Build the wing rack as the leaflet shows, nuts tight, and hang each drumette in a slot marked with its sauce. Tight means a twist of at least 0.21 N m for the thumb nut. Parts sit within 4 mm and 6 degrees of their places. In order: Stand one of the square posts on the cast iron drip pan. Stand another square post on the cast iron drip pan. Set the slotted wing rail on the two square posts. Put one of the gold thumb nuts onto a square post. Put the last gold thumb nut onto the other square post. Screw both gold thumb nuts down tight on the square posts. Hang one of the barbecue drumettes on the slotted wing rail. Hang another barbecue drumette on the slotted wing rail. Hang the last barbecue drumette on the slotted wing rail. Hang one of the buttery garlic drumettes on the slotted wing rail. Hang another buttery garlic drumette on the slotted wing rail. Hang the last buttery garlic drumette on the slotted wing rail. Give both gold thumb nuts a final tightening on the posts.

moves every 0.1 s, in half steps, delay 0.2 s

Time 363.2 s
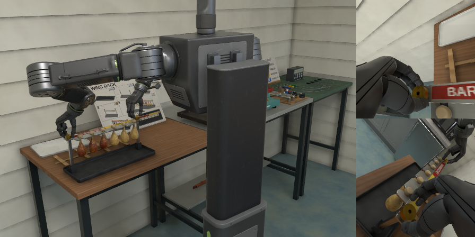C519 R449624632500600500441500420036t512515604i520564605m505563605r492534555l482533550e530562631 L386624574500600500597500475018t513478605i520448605m506446606r492464547l482465543e402551498

hold
R506496498t501503500i500498500m500497500
Rt501505500i500495500m500495500
Rm500495500
Rt500504500i500495500m500495500
Rt500504500i500495500m500495500
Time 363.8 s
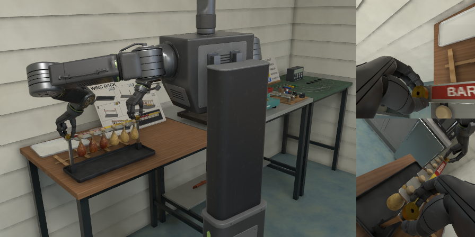C519 R450625632500600500440500420030t513518604i520561605m505560605r492534555l482533550e530562631 L386624574500600500597500475018t513478605i520448605m506446606r492464547l482465543e402551498

Rt500504500i500495500m500494500
Rt500499500i500495500m500494500 L502498500
R504498498500502500500t500505499i500498500m500497499
R504498500t501516496i499494498m500494497r500500498l500500498 L502498502
R504498502500504500500t502525491i498490496m500490494
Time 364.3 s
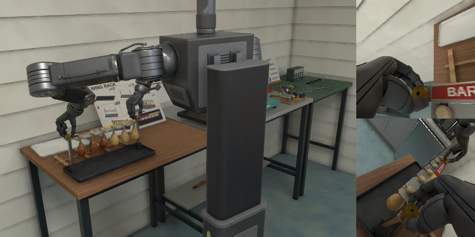C519 R450624632500600500440500420022t513520604i520555606m505554606r492534555l482533550e530562631 L386624574500600500597500475018t513478605i520448605m506446606r492464547l482465543e402551498

R502498502t503525491i498489496m500489494r500500497l501500498 L502498502500504500500
R502498500500508502500t503525491i498487496m499487494l501501498 L502498502500512500500t502473490i498511496
R502498498500526502500r500500498 L502498500500534500500
R502498498500548500500r500500498l500500498 L504498500500558500500
R504498500500564500500m500489495r500500498l500500498e544480525 L506498500500576500500e505484458
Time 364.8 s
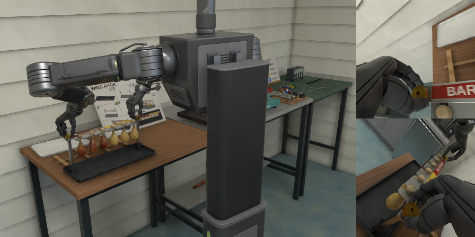C519 R449625632500600500435500424019t512523604i520555605m505553605r492534552l483534547e532562632 L386624575500600500595500467018t514478605i520448605m506446606r492464547l482465543e402551497

R504498500500574502500 L504498500502584500500
R502498500500576502500r500500498l500500498 L504498498502588500500
R502498500498574502500e517446515 L504498498502582500500
R502498500498550502500 L502498500502556500500
R504498498r500501499l500501499 L502498500502528500500
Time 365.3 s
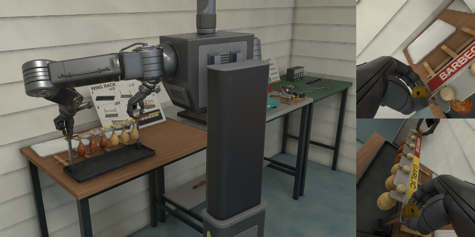C519 R449625632500600501405501470019t511522604i520554605m505553605r492534549l482534544e540554637 L387624575500600499557499418018t514478605i520448605m506446606r492464547l482465543e404548487

hold
R504498500500502500500
hold
Rt506525491r499501499l500501499
R504498498500504500500 L504498500500504502500
R504498500500526500500 L504498500500528500500
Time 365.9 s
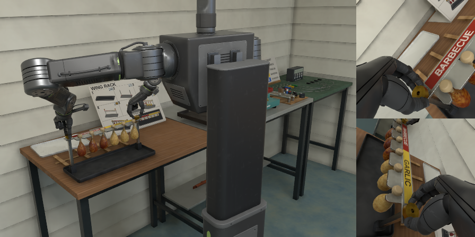C519 R449625632500600500402500480019t511523604i520554605m505553605r492535548l482535543e540551638 L386624575500600500546500411018t514478605i520448605m506446606r492464547l482465543e404547487

R504498500500550500500 L504498500500554500500
R504498498500564500500 L502498500500570500500
R504498498500566500500 L502498500502570500500t499473490
R502498500500548502500 L504498502502550502500
R502498502t508525491r500501499 L504498502502526500500
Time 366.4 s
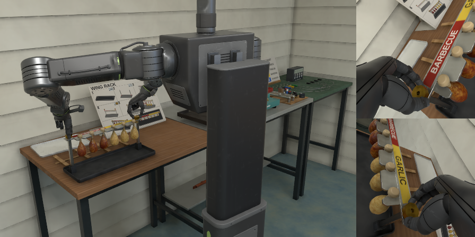C519 R450625632501600500400501509018t511523604i520554605m505553605r491535547l482536543e539546638 L386625574500600499516499401018t515478605i520447605m506447605r492464547l482465543e403546488

hold
hold
R504498500500502500500
Rt510525490
Lt497473489i499511496m498513494
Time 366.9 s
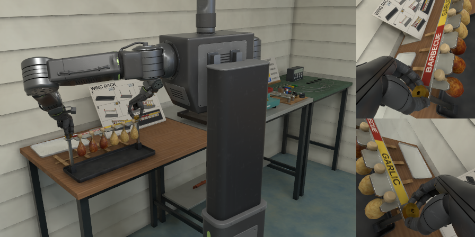C519 R449625632500600500403500525018t510523604i520554605m505554605r491536547l482536542e539547638 L386625575500600500500500400018t515478605i520448605m506447605r492464547l482465543e403546488

R504498500500504500500 L504498500500504502500
R504498498500516500500e492498497 L504498500500518502500
R504498498500530500500t509524491i498486495 L506498500500534500500i497509497
R504498498500540500500 L506498500502546500500
R502498500500542500500 L504496502502548500500
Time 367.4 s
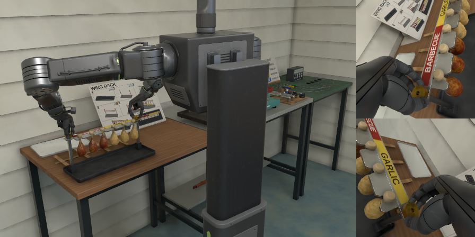C519 R450625633500600500405500530018t511524604i520555605m505554605r491536547l482536542e539547638 L386625575500600499493499400017t515477605i522448605m503447605r492464547l482465543e403547489

R502498500500530500500 L504496502502534500500t496474490i498511496
hold
L506498502500506500500
Rt511525490m499487495 Lt494474490m502512495
hold
